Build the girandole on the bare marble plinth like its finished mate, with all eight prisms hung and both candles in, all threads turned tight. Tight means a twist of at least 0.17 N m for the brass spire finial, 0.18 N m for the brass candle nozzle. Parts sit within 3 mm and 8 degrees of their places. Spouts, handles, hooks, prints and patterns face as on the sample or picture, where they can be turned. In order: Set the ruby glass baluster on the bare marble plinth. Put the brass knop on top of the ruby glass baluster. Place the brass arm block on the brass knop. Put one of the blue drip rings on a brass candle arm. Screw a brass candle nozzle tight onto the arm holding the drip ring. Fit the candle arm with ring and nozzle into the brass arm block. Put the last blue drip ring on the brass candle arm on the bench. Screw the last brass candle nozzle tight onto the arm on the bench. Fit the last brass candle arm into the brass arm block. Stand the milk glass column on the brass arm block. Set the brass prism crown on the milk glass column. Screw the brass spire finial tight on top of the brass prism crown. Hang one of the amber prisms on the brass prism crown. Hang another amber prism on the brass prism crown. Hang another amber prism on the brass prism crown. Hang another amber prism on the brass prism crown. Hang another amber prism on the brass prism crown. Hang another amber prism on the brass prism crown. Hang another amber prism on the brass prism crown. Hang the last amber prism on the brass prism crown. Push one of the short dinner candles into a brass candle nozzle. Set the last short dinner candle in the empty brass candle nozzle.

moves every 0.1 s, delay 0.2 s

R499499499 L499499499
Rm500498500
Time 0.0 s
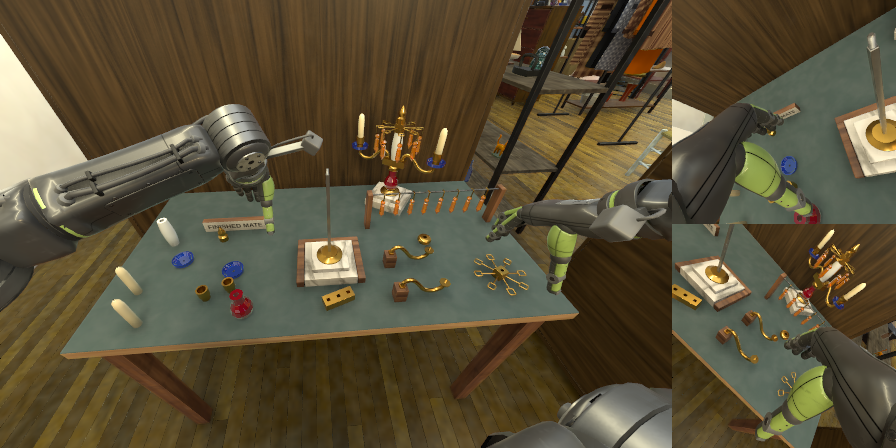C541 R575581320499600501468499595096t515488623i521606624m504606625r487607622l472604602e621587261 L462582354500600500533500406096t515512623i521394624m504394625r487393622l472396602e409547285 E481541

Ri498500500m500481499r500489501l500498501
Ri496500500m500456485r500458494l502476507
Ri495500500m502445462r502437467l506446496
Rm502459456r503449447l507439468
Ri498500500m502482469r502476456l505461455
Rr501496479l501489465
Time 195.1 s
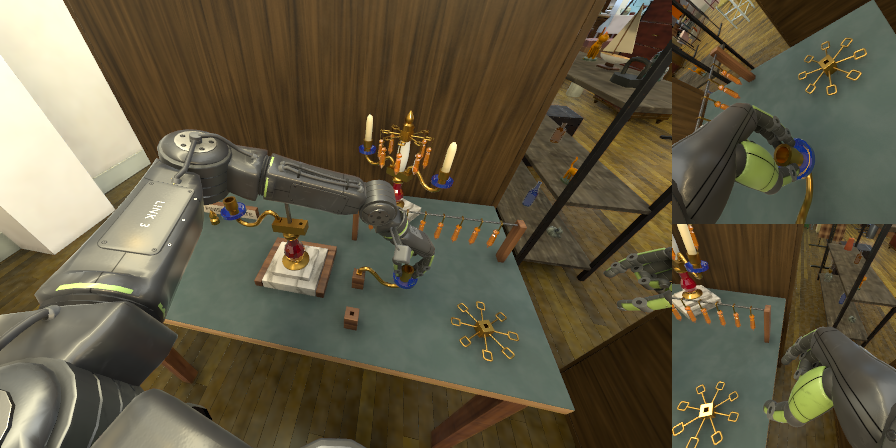C542 R618592311455587521541499591034t515513624i516580626m506543574r490540566l479539559e628566204 L540621342494600501400494493020t516471624i524437626m506435625r490459557l478459552e446551334 E524542

hold
L499499500501499500500t500488497i498507498m500507498r500499499
L499499500501497500500t500495499i499503499m500503499
L499498499501486500500t500501500i500499500m500499500r500501500
L498499499502475500500t500503500i500497500m500497500r500501501
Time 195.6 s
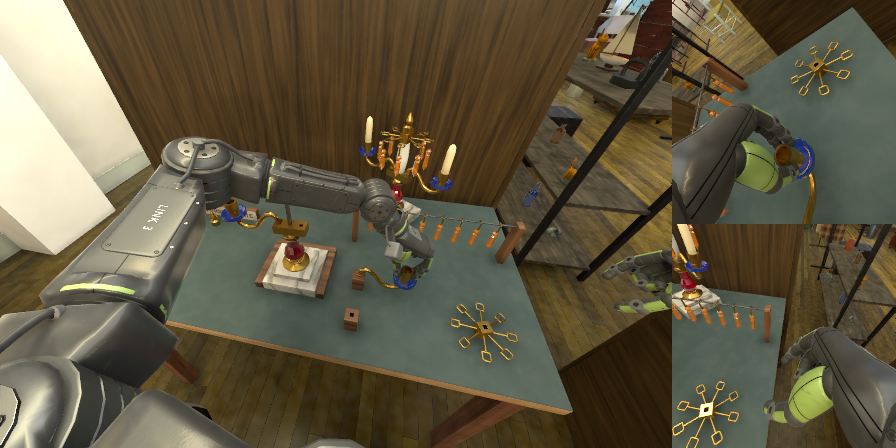C542 R618594311455587521541499591034t515513624i516580626m506543574r490540566l479539559e628567203 L540622342494600501400494495020t515471624i524437626m506435626r490458556l478458551e447551334 E524542

L498499498502468500500t500505500i500495500m500496500e503501500
L499499499502465500500t500505500i500493499m500495499r500501502l500501501e506513501
L500499500503461499500t500503500r500499504l501503503
L501498500504455499500t500501500i499498500m500499499r500501505l501503504
L501499499504449499500l501501505
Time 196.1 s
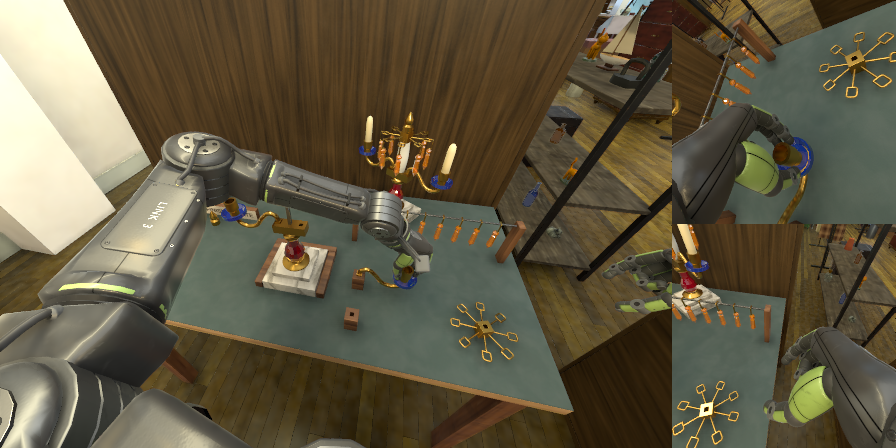C542 R618593311455587521541499591034t515513624i516580626m506543574r490540566l479539559e628567204 L540622342493600501416494445032t515477624i524430625m506429625r490459558l478459552e450552334 E524542

L501499499504446499500i500501500m500501500r500500502l500500504e543508496
L500499500504445499500i500501500r500500502
L500499500504445499500r500500502l500500502e548511489
L500500499503445500500
L500499499503445500500r500500502l501500502e545510483
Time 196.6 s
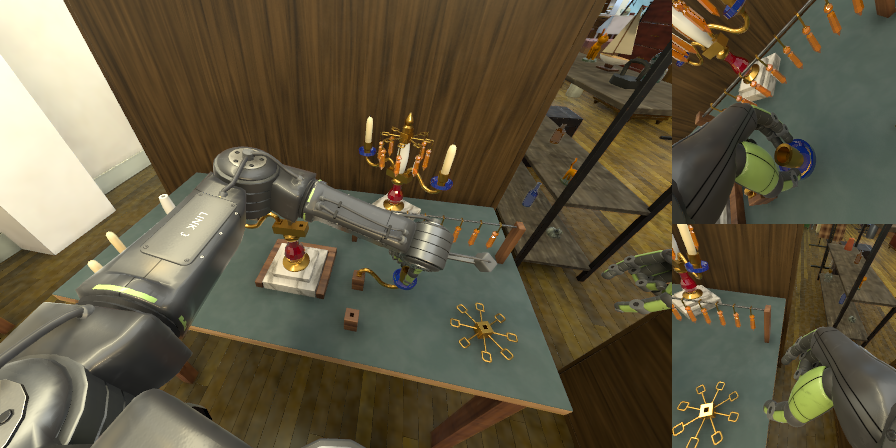C542 R618594311455587521541499591034t515513624i516580626m506543574r490540566l479539559e628567204 L540622343494600502498501400033t515477624i524429625m506429625r490460563l478461558e471557331 E524542

L499500498503448500500
L499498499503457500500r500500502e531509484
L499499499502468500500
L499499500501483499500
hold
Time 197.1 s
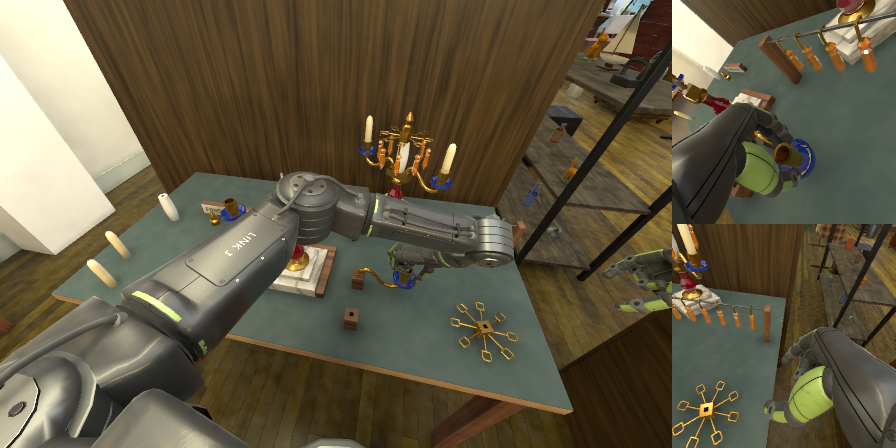C542 R618593311455587521541499591034t515513624i516580626m506543574r490540566l479539559e628567204 L540622342494600502578506437033t515477624i524429626m506429625r490460566l479461560e489562323 E524542

L498499500500500500500
hold
Lt500495500i500506500m500504500
L499499499500501500500
L499499499500505500500t500495500i500506500m500505500
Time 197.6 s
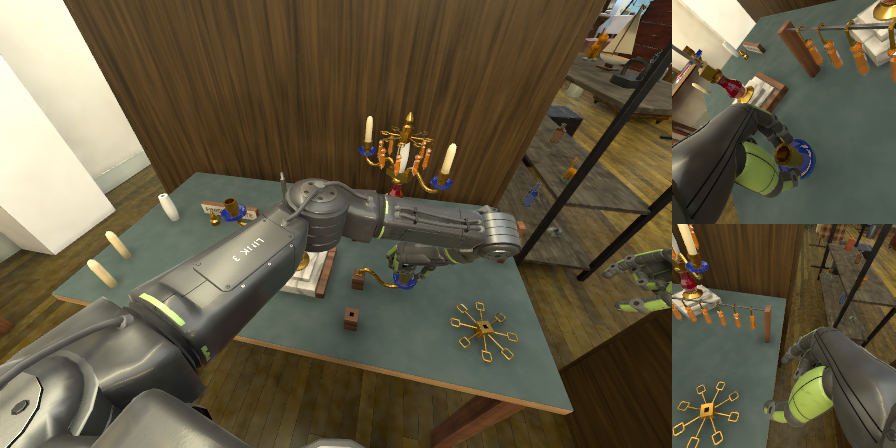C542 R618593311455587521541499591034t515513624i516580626m506543574r490540566l479539559e628567204 L540622342494600501583506445031t515476624i524431626m506430625r490460566l479461560e490563323 E524542

L499499499499515500500t500495500i500501500m500499500e494491504
L499499499498527500500t500495500m500499500e488480508
L498499500497540500500t500497499i499505499m500502499l500500499
Re501501500 L497500499497550501500t500493497i499508498m500507498r500500497l500500498e467481516
L497499499497554500500t500488496i499509497m500509497l500500497
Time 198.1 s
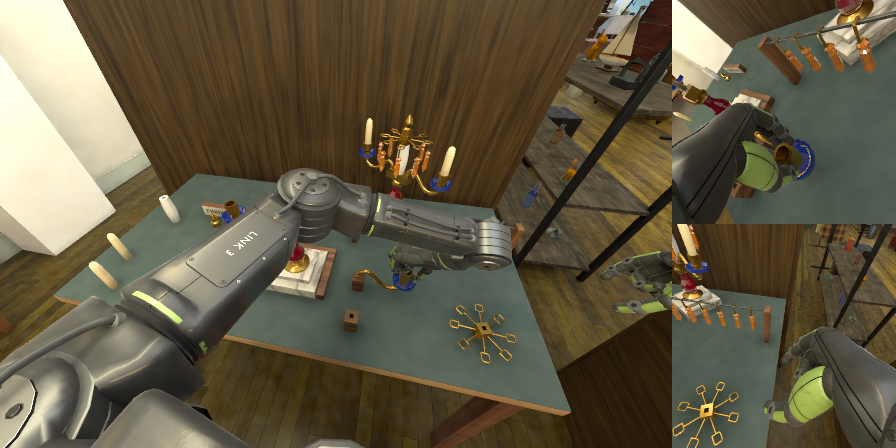C542 R618595311455587521541499591034t515513624i516580626m506543574r490540566l479539559e628567203 L540624342494600501555505417023t516471625i524434626m506431625r490460566l479461560e483558326 E524542

L497499499496553500500t500486496i499507498m500507498
L498498499496553501500r500500497l501500497
L498499500496554501500
L497499500496554500500r500500497l501499498e456494505
L497499500496552500500r499500497l500500498
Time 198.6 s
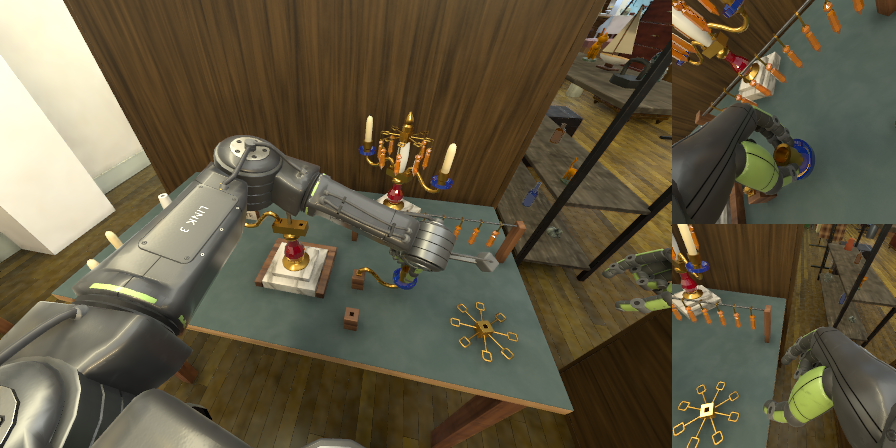C542 R618593311455587521541499591034t515513624i516580626m506543574r490540566l479539559e628565203 L540622342493600501458498409021t516471624i524436625m506434625r491460562l479461556e460550333 E524542

L497499501497545500500
L498500501497538500500i499507498r500499497l500500498
L498500502497534500500e492498500
Re499504500 L498499502497531500500
L499499502498528500500r499499499l500499499
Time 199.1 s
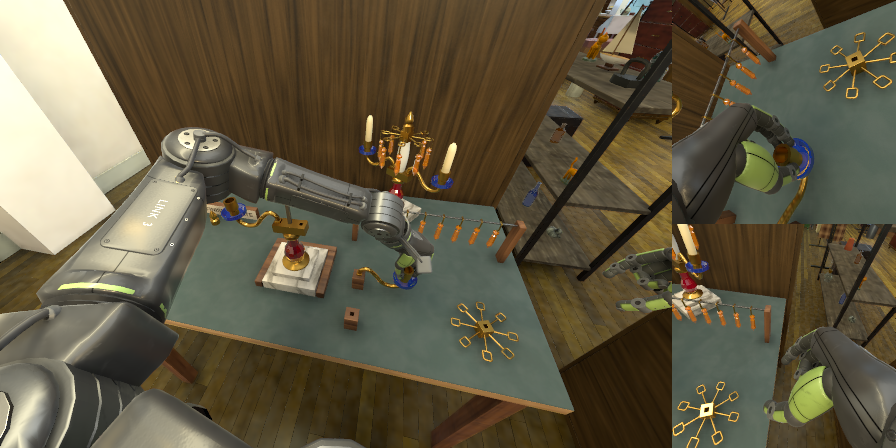C542 R618593311455587521541499591034t515513624i516580626m506543574r490540566l479539559e629565203 L540622342493600501405494469021t516470624i524436625m506434625r490459558l479460553e447548334 E524542

L499500501498518499500
L499499501499507499500t499490497i499506498m500506498r499499499l500499499
Lr500499499l500499499
Lt499492498i499505499m500505499
Lt499493498i500503499m500504499r500499499
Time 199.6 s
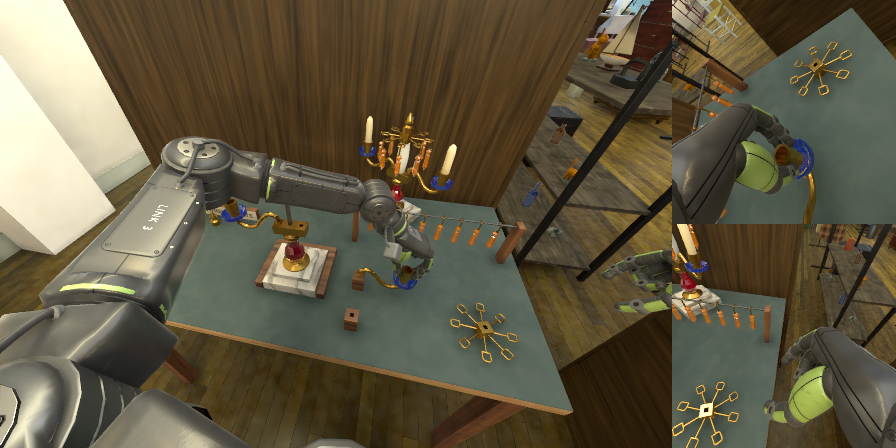C542 R618594311455587521541499591034t515513624i516580626m506543574r490540566l479539559e628567203 L540622342494600501400494496021t515471624i524436625m506434625r490458557l478459552e447552334 E524542

L499499500500499500500t500497500i500501500m500501500r499500500
L499498500500497500500t500501500i500499500m500499500r500501500
L499498499501487500500t500503500i500497500m500497500l500501501
L499499499502476500500t500504500i500496500m500496500
L499499498502469500500e503499500
L499499498502465500500i500497500m500499500r500501502l501500502e505513501
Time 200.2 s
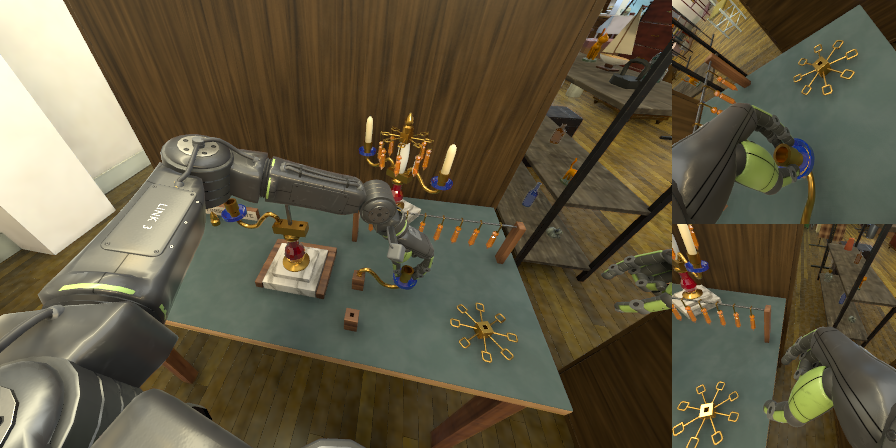C542 R618594311455587521541499591034t515513624i516580626m506543574r490540566l479539559e628567203 L540622342494600501402494482026t515473624i524434625m506431625r490459556l478459552e447548333 E524542

L499500499503461499500r500501503
L500499500503455499500t500501500r500499505l501501505
L501499500504449499500r500500506
L501499500504446499500l500501504e544506496
L500499500504445499500r500501503
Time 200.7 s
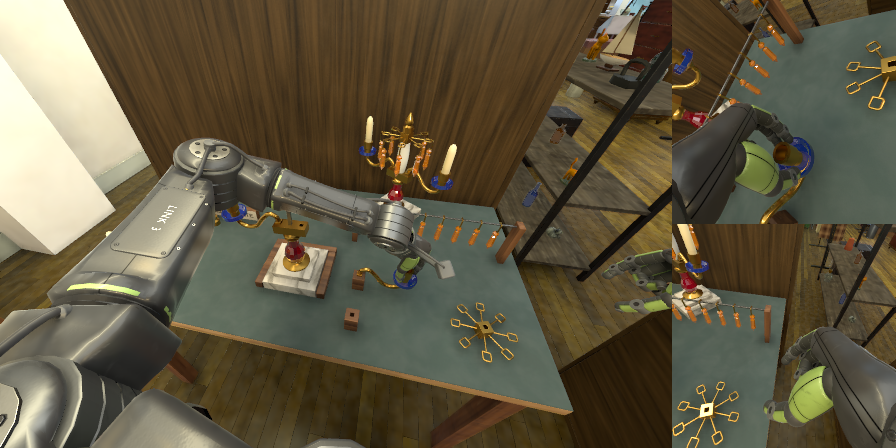C542 R619593311455587521541499591034t515513624i516580626m506543574r490540566l479539559e629567203 L540622342494600501439497421031t515476624i524430625m506429626r490459561l479460555e456554334 E524542

L500499500504445500500r500500502l500500502e549510489
L500499499503445500500r500500502
L499499499503446500500e547508483
L498500499503447500500e544499481
L500499500503456499500
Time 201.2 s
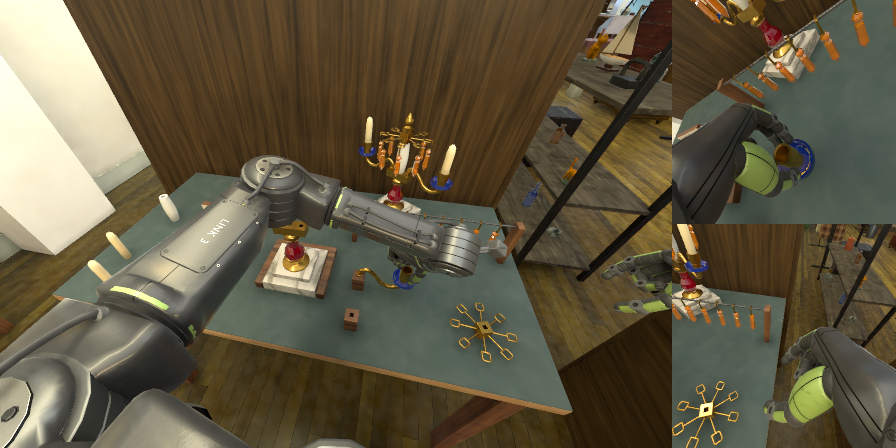C542 R618594311455587521541499591034t515513624i516580626m506543574r490540566l479539559e628567204 L540622342494600501536503407031t515476624i524430625m506429626r490460566l478461559e480559328 E524542

L500499499502467499500e520516488
L498500499501482500500
hold
hold
hold
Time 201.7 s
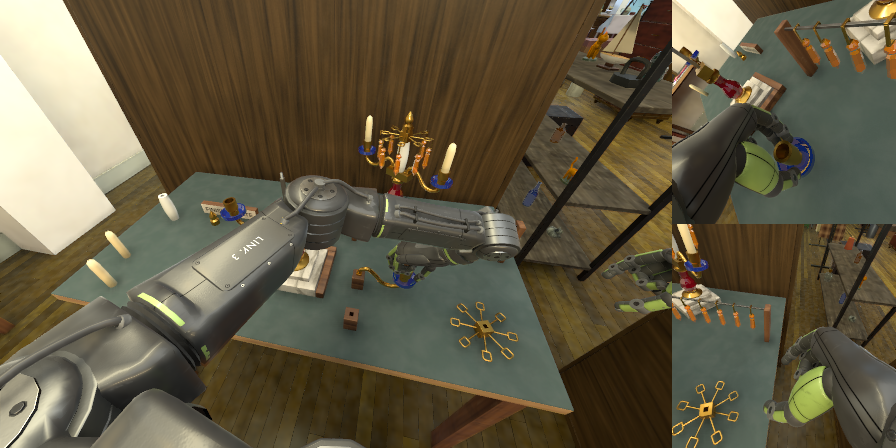C542 R618593311455587521541499591034t515513624i516580626m506543574r490540566l479539559e628567204 L540622342494600501583506445031t515476624i524430625m506429626r490460566l478461559e490561323 E524542

hold
hold
Lt501485500i498508500m497509501
Li498510499m498512498
Li498510499m499513497
Lt501484498i498512498m500516493
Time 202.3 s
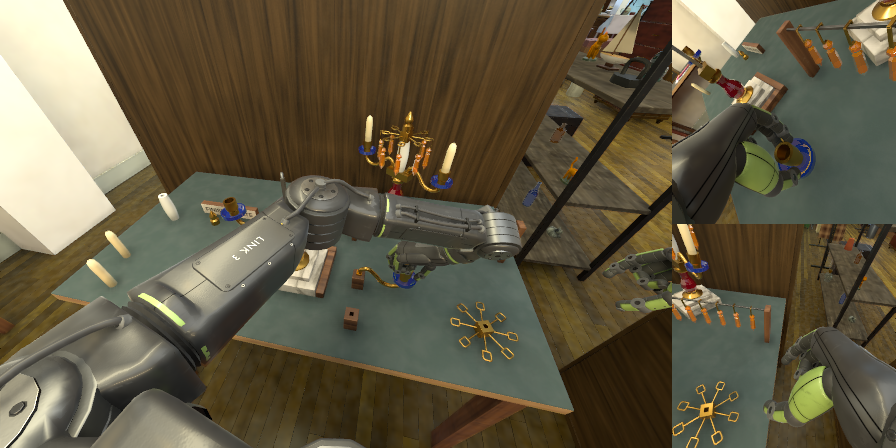C542 R618593311455587521541499591034t515513624i516580626m506543574r490540566l479539559e628567204 L540622342494600502583506444023t515470625i523432626m505433627r490460566l478461559e490561323 E524542

Lt502475494m500516493
Lt503468489m500516492
Lt502467489i498511497m502515492
Lt500468489
Lt499468488m503515493
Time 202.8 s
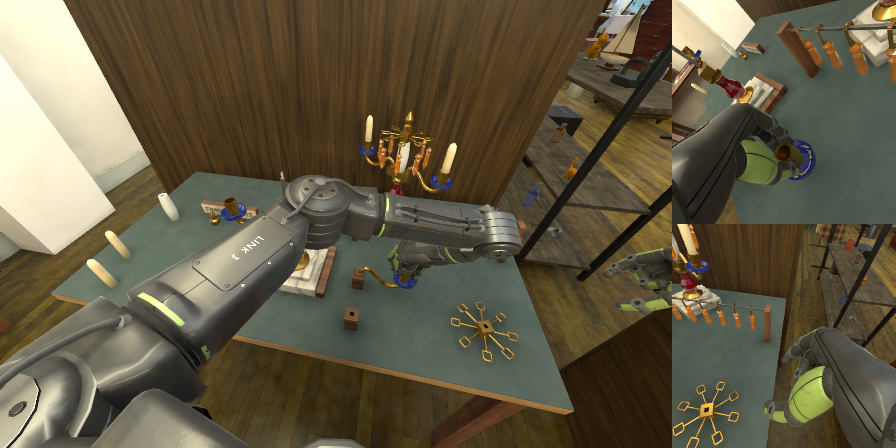C542 R618593311455587521541499591034t515513624i516580626m506543574r490540566l479539559e628567204 L541621342494600502583506444018t516468627i522433627m501437625r490460566l478461559e490561323 E524542

hold
hold
L498500500500508500500
L498500500499518500500e493490505
L498500500498527501500e486483508
L497500500498533501500
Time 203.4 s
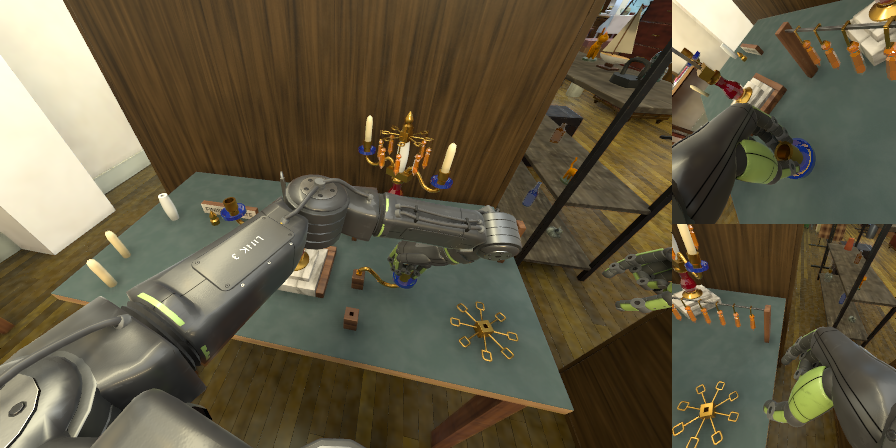C542 R618593312455587521541499591034t515513624i516580626m506543574r490540566l479539559e628566204 L540622342494600502578506437018t516468627i521432627m502436626r490460566l478461559e488560324 E524542

L497500499498536501500e477486511
L497500499497537501500
L498500500497536501500
L498500500498536500500
L498500500498537500500
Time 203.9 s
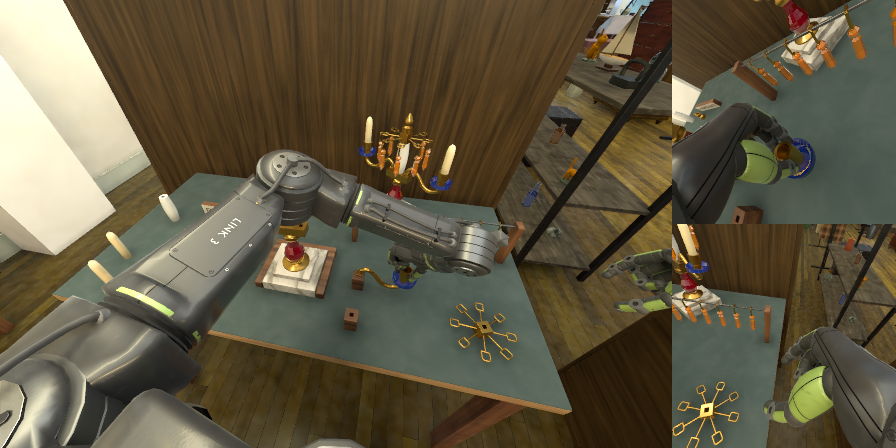C542 R618594312455587521541499591034t515513624i516580626m506543574r490540566l479539559e628567204 L540623342494600501526503403018t516467627i521432627m502436626r490460566l478461559e476553330 E524542

L498500500498537500500
L498500500498537500500
L499500500498537500500
L499500500498536501500
L499500500498536500500e476495501
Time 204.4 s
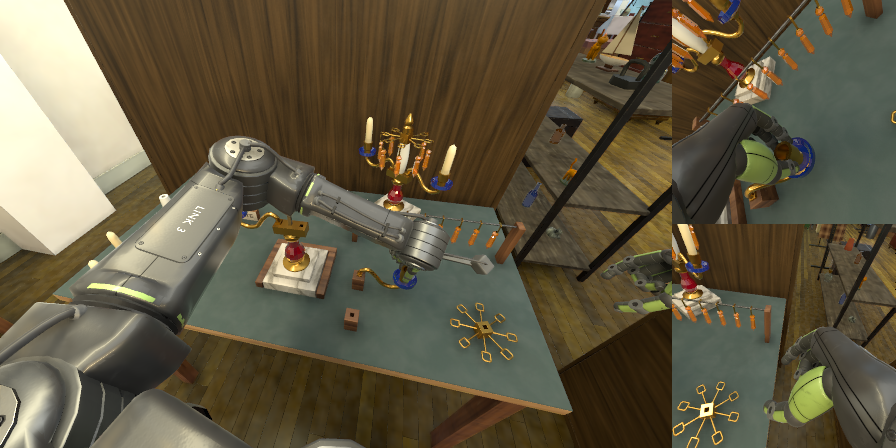C542 R618594312455587521541499591034t515513624i516580626m506543574r490540566l479539559e628567204 L540622342494600501458498409018t515467627i521432627m502436626r490460566l478461559e458551334 E524542

L499500500497537500500
L499500499497537500500
L499501499497536500500
L499501500498534500500
L500500500498529499500
